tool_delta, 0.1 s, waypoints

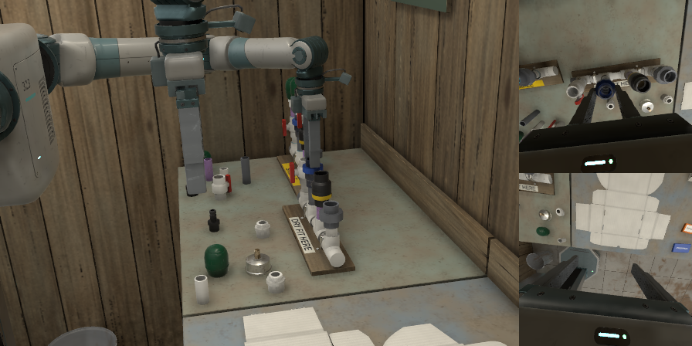R -109 286 792, 0 100 0, 11 0 -99, 128. L 99 491 1368, 0 100 0, 14 0 -99, 46. Base. Camera 682, -2 36 93, 100 6 0

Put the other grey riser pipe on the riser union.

R499500500500500500500 L495494466499499500500 B500499500
